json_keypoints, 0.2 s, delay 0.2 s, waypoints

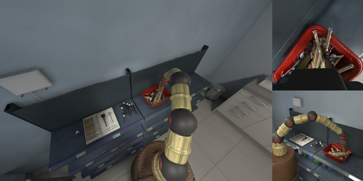R 758 -283 96, 22 -2 -98, -48 -87 -9, 20. Base. Camera 58 172 957, 65 -13 -75, -20 -98 0
{"arm": {"points": [731.5, -280.6, 213.6, 767.3, -265.6, 98.3, 748.0, -300.7, 94.7]}, "base": [0.0, 0.0, 0.000]}

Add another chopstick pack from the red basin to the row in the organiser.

{"arm": {"points": [729.3, -277.3, 211.9, 764.4, -263.4, 96.2, 744.9, -298.5, 93.1]}, "base": [0.3, -1.0, 0.000]}
